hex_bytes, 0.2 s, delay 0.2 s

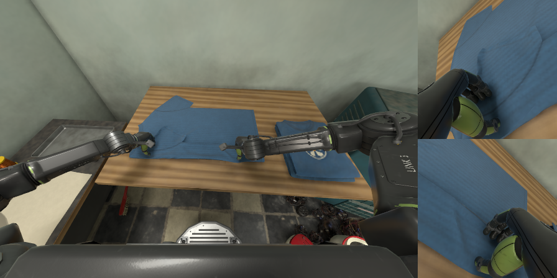R 143 577 368, 0 100 1, 7 -1 100, 41, tips 15 19 124, 21 75 125, 4 75 125, -13 75 121, -28 77 109. L -291 577 393, 0 100 1, -7 1 -100, 41, tips 15 -19 124, 21 -75 125, 4 -76 126, -13 -76 122, -28 -77 109. Base. Head 0 52. Camera 595, 0 79 62, 100 0 0

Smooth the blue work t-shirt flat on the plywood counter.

7F97608078008008008ED80D7F07FB8008008008008008008008008008008008007F6891802800800800917800800800800800800800800800800800800800800800800800800800800
